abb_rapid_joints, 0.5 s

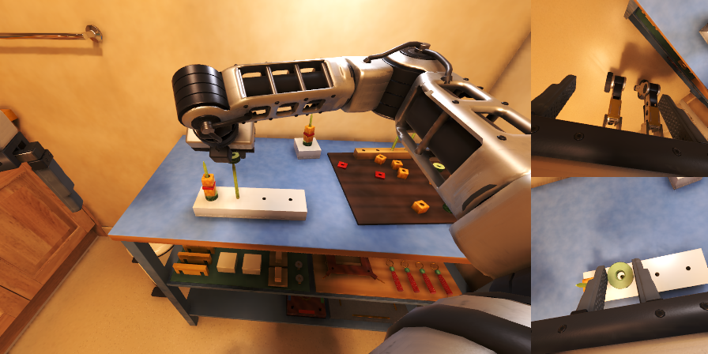R joints 97 32 -91 112 -120 102 106, 491 -142 999, 54 -30 -79, -49 -87 0, 34. L joints 109 45 -88 108 -72 100 -115, 397 170 1054, 0 0 -100, 0 -100 0, 110. Torso joints 375. Camera 116 -37 1257, 68 -34 -65, -44 -90 0
T_ROB_R: MoveAbsJ [97.4,31.6,-91.5,112.2,-119.6,101.7,105.9], vmax, fine, tool0;
T_ROB_R: g_MoveTo 34.0;
T_ROB_L: MoveAbsJ [109.4,44.8,-87.9,108.2,-71.8,100.5,-114.6], vmax, fine, tool0;
T_ROB_L: g_MoveTo 110.0;
Set_torso [374.8];

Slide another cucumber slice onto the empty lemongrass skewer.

T_ROB_R: MoveAbsJ [94.9,31.5,-93.5,112.3,-122.6,99.7,107.4], vmax, fine, tool0;
T_ROB_R: g_MoveTo 32.9;
T_ROB_L: MoveAbsJ [109.1,44.9,-88.0,108.5,-72.1,100.2,-114.6], vmax, fine, tool0;
Set_torso [377.7];
